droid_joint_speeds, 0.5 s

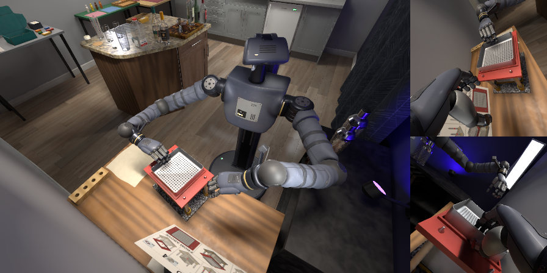R joints 45 55 -27 85 128 -84 -68, 512 -256 219, 4 54 -84, 2 84 54, 18, tips 16 31 124, 21 65 126, 4 64 125, -13 64 122, -27 66 109. L joints 86 32 -59 84 100 -80 -23, 570 70 313, 2 -8 -100, -25 96 -9, 68, tips 15 -5 124, 21 -88 125, 4 -89 125, -12 -89 122, -27 -90 109. Torso joints 640. Base. Camera 860 159 950, -57 -32 -75, -46 89 -2

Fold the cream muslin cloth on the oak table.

[0.17, 0.00, 0.02, 0.02, 0.01, -0.06, 0.18, 0.78, -0.001, 0.004, 0.000, 0.000, 0.000, -0.002, 0.000, 0.000, 0.000, 0.000, 0.000, 0.000, 0.000, 0.000, 0.000, 0.00, 0.00, 0.00, 0.00, 0.00, 0.00, 0.00, 0.29, 0.000, 0.000, 0.000, 0.000, 0.000, 0.000, 0.000, 0.000, 0.000, 0.000, 0.000, 0.000, 0.000, 0.000, 0.000, 0.000, 0.000, 0.000, 0.000]
